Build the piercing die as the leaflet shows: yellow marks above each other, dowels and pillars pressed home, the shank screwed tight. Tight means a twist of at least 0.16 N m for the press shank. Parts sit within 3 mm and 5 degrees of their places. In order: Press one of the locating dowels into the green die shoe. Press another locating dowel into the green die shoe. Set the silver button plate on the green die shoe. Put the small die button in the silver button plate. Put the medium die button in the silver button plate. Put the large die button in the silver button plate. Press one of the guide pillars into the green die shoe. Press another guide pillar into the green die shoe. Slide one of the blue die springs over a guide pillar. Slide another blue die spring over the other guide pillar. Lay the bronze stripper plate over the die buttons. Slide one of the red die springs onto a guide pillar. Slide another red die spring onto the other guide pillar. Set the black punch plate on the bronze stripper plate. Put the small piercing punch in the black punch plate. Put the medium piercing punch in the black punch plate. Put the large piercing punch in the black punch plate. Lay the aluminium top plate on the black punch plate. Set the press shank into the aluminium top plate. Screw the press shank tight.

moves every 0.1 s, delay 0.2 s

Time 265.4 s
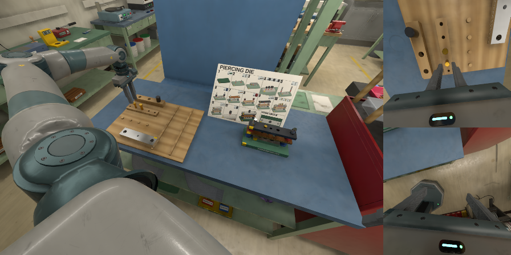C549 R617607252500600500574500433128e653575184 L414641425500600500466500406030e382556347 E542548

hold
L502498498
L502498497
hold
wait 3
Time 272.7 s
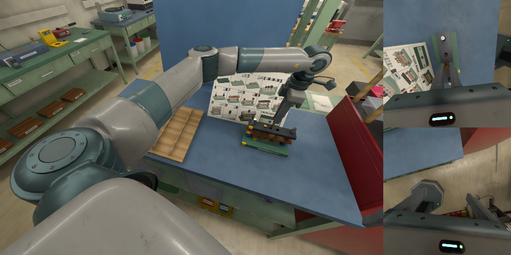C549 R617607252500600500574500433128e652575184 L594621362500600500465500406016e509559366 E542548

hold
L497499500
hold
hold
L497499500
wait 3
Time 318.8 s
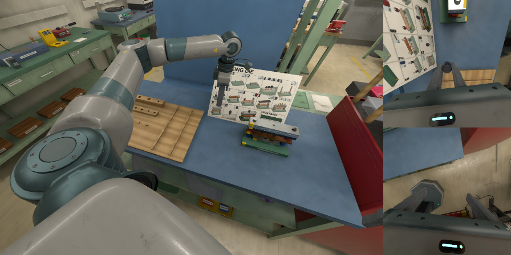C549 R617607252500600500574500433128e652575184 L541619389500600500477500403027e459558379 E542548

L569487464500503500500
L569487464500503499500e570490488
L568487464500504499500e570491484
L566489465e569491480
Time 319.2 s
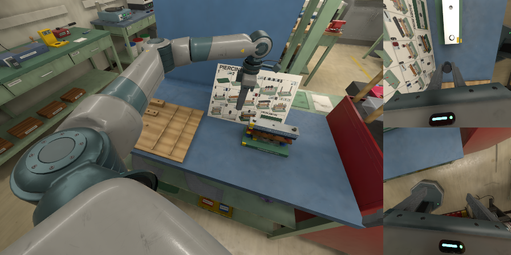C549 R617607252500600500574500433128e652575184 L562616379499600499474499404027e480556377 E542548

L563491467501503499500
L556497471501503499500
L547503475
L535512481
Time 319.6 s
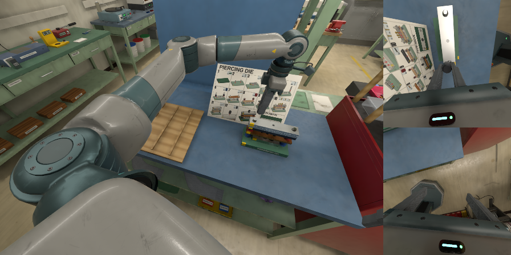C549 R617607252500600500574500433128e652575184 L582613368499600499470499404027e500553371 E542548

L525519486500501499500
L514520492
L506517496
L502511498
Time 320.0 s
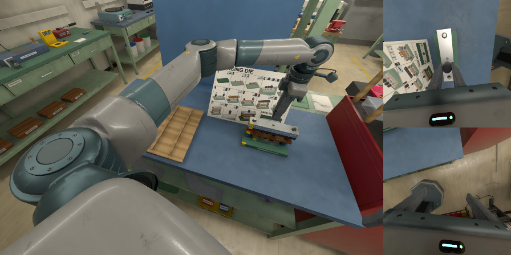C549 R617607252500600500574500433128e651575184 L594617362500600500469500405027e509556366 E542548

hold
hold
hold
hold
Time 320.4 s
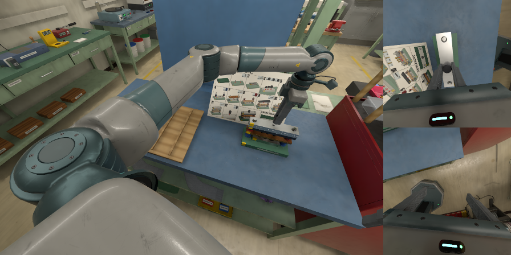C549 R617607252500600500574500433128e652575184 L595621362500600500468500405027e510558366 E542548

hold
L498498500
L496499501
hold
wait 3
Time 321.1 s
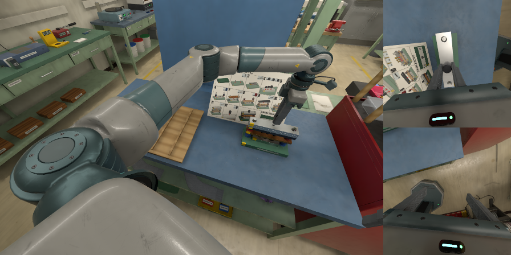C549 R617607252500600500574500433128e652575184 L595621362500600500468500405027e509558366 E542548

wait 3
L498502500
L498505500
L498508500
L499508500
L499506499
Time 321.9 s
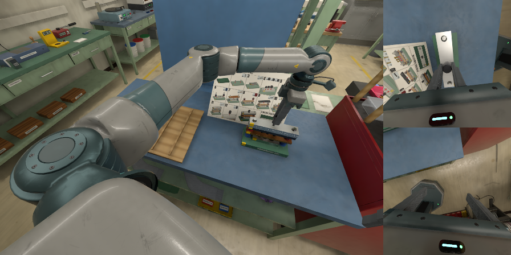C549 R617607252500600500574500433128e652575184 L595622362500600500468500405027e509558366 E542548

L499503499
hold
hold
L498501500500521500500
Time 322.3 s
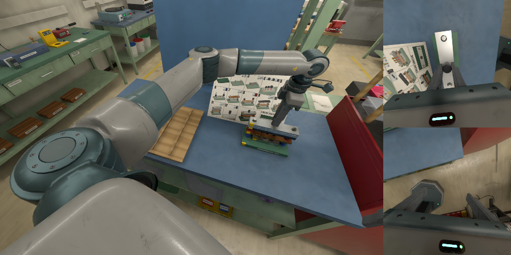C549 R617607252500600500574500433128e652575184 L595624362500600500468500405027e509559366 E542548

L498501500500543500500
L498501500500561500500
L499501500500569500500
L499501500500572500500
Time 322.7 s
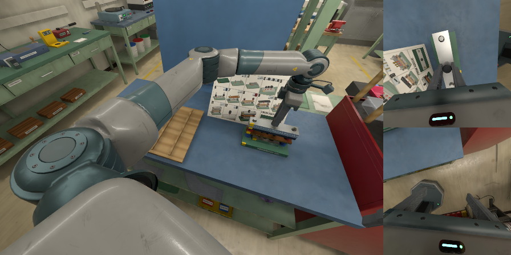C549 R617607252500600500574500433128e652575184 L595624362500600500447500415027e509559366 E542548

L499501500500573500500
L498501500500573500500
L498501500500574500500
L498501500500574500500
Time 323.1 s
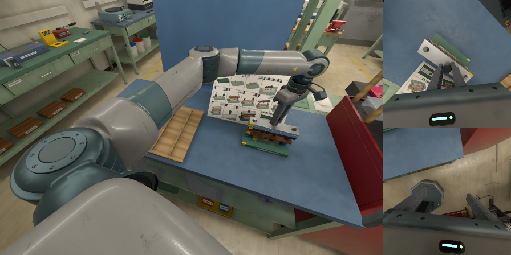C549 R617607252500600500574500433128e652575184 L595624362500600500403500475027e509558366 E542548

L498501500500574500500
L498501500500573500500
L498501500500573500500
L498501500500573500500
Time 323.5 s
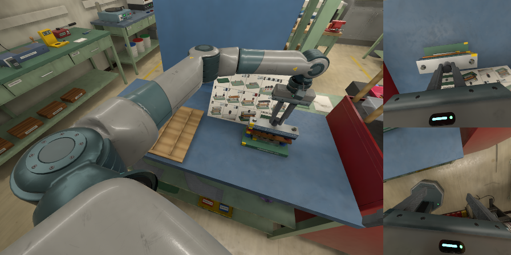C549 R617607252500600500574500433128e652575184 L595624362500600500413500550027e509558366 E542548

L498501500500570500500
L498501500500552500500
L498501500500531500500
hold
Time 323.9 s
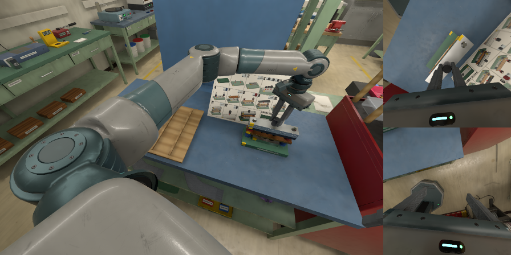C549 R617607252500600500574500433128e652575184 L595624362500600500471500596027e509558366 E542548

hold
hold
hold
L498499500500500500500
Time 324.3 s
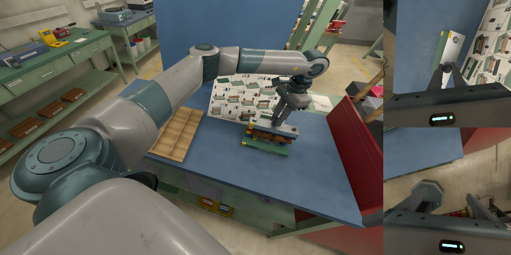C549 R617607252500600500574500433128e652575184 L595624362500600500489500599027e509557366 E542548

hold
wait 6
L498498500500500500514
L498499500500500500508
hold
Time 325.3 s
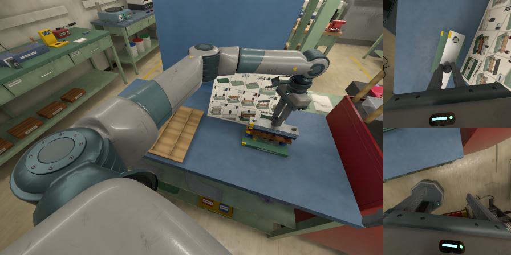C549 R617607252500600500574500433128e652575184 L595624362500600500489500599038e509557366 E542548

hold
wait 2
L499500499500478500500
L499501500500455500500
L499501500500435500500
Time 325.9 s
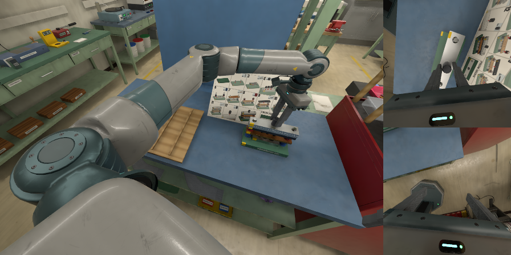C549 R617607252500600500574500433128e652575184 L595624362500600500488500599035e509557366 E542548

L498501500500427500500
L498500500500424500500
L498499499500424500500
L498499500500423500500
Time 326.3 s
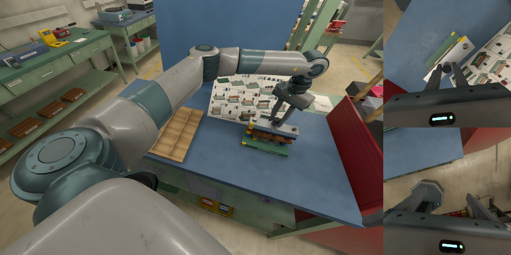C549 R617607252500600500574500433128e652575184 L595624362500600500431500572035e509558366 E542548

L498499500500423500500
L498499500501423500500
L499499500501423500500
L499499499500423500500
